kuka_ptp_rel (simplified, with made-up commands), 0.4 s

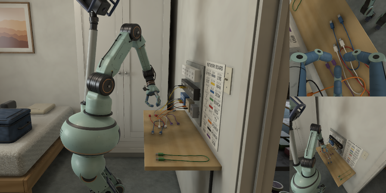R joints -36 27 115 -39 57 -33, 357 124 939, 5 -54 -84, -12 83 -54, 28, tips 0 -22 132, 19 11 133, -19 11 133. Torso joints 285. Base. Camera -144 -1226 1344, 29 93 -23, 96 -30 1

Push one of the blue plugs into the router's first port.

PTP_REL {A1 8.71, A2 5.89, A3 6.30, A4 -1.65, A5 -8.22, A6 14.55}
